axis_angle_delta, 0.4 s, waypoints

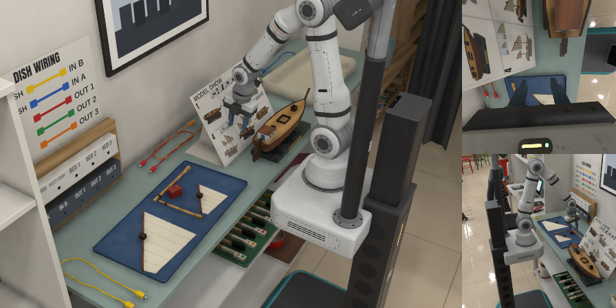R 433 -38 202, 15 -3 -99, -99 -6 -15, 44. Base. Camera -425 1306 1224, 45 -68 -58, -83 -55 0

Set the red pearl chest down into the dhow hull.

position: 5.6 13.5 -4.2; rotation: 0.40 0.39 -0.83 8.6
base: 0.0 0.0 0.0
